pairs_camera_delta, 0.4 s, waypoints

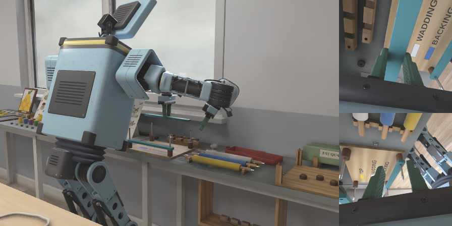R 161 70 1711, -50 84 22, -16 16 -97, 40. L -16 19 1976, -2 99 16, -59 12 -80, 27. Base. Camera 1274, 1 -99 -16

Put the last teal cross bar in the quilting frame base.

R: position x=+0 y=+0 z=+0 rotation rx=-0.2 ry=-0.4 rz=-0.1 | L: position x=+21 y=+30 z=-1 rotation rx=+0.3 ry=+0.3 rz=-0.6 grip=-27 | base forward=+0 left=+0 turn_left=+0.0
